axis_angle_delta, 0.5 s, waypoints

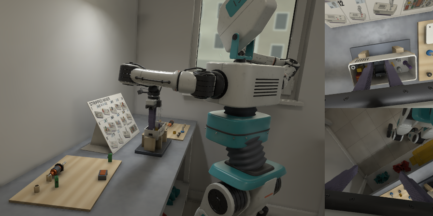R 319 -320 309, 0 0 -100, 0 100 0, 128. L 483 171 122, 0 0 -100, 65 -76 0, 35. Base. Camera -560 860 486, 79 -57 -20, -58 -82 6

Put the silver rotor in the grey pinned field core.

right position: 0.0 0.0 -0.1; rotation: -0.02 1.00 0.00 0.1
left position: 0.0 0.0 4.0; rotation: 0.66 0.75 -0.02 0.6
base: 0.0 0.0 0.0
